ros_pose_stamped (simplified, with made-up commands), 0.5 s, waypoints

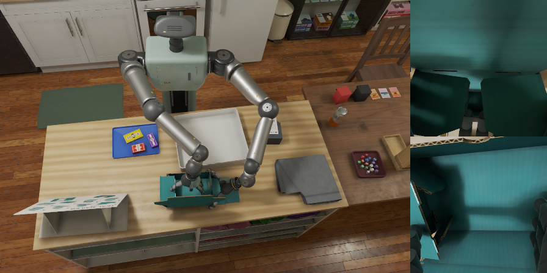R 642 41 76, 9 -12 -99, -1 99 -13, 126, tips 0 -80 143, 23 74 147, 0 74 147, -23 74 147. L 635 153 29, -4 -76 -65, 100 -7 2, 126, tips 0 94 133, 23 -85 140, 0 -89 138, -23 -103 128. Base. Camera 1189 32 1584, -49 7 -87, 6 100 4
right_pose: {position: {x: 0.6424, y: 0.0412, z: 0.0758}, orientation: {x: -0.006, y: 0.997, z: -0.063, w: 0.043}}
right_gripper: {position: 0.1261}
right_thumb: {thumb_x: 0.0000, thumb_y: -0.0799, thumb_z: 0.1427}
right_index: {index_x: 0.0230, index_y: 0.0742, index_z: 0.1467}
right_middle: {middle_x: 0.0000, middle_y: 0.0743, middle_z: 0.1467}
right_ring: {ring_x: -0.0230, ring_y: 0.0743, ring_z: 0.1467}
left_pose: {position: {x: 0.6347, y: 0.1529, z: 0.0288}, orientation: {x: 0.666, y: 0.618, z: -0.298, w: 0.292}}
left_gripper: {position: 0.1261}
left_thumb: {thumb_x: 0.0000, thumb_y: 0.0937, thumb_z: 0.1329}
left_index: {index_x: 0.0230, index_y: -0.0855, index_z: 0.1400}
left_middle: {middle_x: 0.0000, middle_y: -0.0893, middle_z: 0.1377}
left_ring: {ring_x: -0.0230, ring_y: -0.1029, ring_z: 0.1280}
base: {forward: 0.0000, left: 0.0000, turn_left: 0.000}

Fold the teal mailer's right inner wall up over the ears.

right_pose: {position: {x: 0.6434, y: 0.0430, z: 0.0665}, orientation: {x: -0.006, y: 0.998, z: -0.040, w: 0.039}}
right_gripper: {position: 0.1180}
right_thumb: {thumb_x: 0.0000, thumb_y: -0.0597, thumb_z: 0.1500}
right_index: {index_x: 0.0230, index_y: 0.0737, index_z: 0.1461}
right_middle: {middle_x: 0.0000, middle_y: 0.0745, middle_z: 0.1469}
right_ring: {ring_x: -0.0230, ring_y: 0.0744, ring_z: 0.1469}
left_pose: {position: {x: 0.6363, y: 0.1553, z: 0.0312}, orientation: {x: 0.666, y: 0.620, z: -0.294, w: 0.292}}
left_thumb: {thumb_x: 0.0000, thumb_y: 0.0825, thumb_z: 0.1395}
left_index: {index_x: 0.0230, index_y: -0.0813, index_z: 0.1411}
left_middle: {middle_x: 0.0000, middle_y: -0.0811, middle_z: 0.1414}
left_ring: {ring_x: -0.0230, ring_y: -0.0988, ring_z: 0.1316}
base: {forward: 0.0000, left: 0.0002, turn_left: 0.001}
